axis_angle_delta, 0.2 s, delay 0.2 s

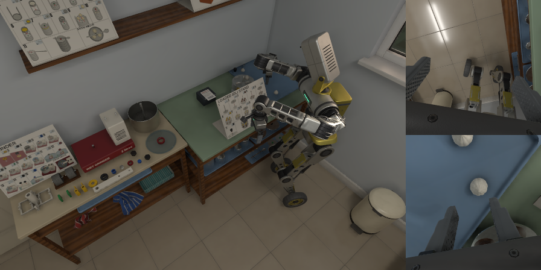R 173 -486 919, 0 0 -100, 31 95 0, 43. L 490 231 1166, 0 0 -100, 0 -100 0, 110. Base. Camera 839 1038 2154, -6 -64 -76, -99 12 -3

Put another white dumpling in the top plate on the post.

right position: -7.7 2.8 -4.2; rotation: 0.01 0.03 -1.00 13.5
left position: 0.0 0.0 0.0
base: 0.0 0.0 0.0
